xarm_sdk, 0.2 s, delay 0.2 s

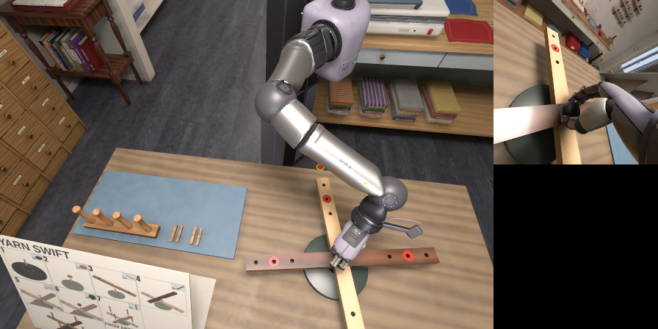R 502 -443 96, 1 2 -100, 8 -100 -2, 25, tips 14 21 104, 21 58 105, 5 60 105, -9 36 47. Base. Camera 507 -710 756, -46 33 -83, 63 77 -5
arm.set_servo_cartesian([502.1, -443.1, 95.7, -178.9, -0.5, 4.8])
arm.set_gripper_position(264)
arm.move_thumb(14.0, 20.9, 104.2)
arm.move_index(20.7, 57.6, 105.4)
arm.move_middle(5.5, 59.5, 104.8)
arm.move_ring(-8.7, 35.9, 47.1)
base.move(0.0, 0.0, 0.0)

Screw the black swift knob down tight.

arm.set_servo_cartesian([500.4, -442.2, 95.6, -179.6, 0.3, -56.5])
arm.set_gripper_position(109)
arm.move_thumb(12.4, 33.3, 100.4)
arm.move_index(18.7, 50.2, 103.2)
arm.move_middle(4.7, 52.3, 102.8)
arm.move_ring(-8.6, 36.0, 47.0)
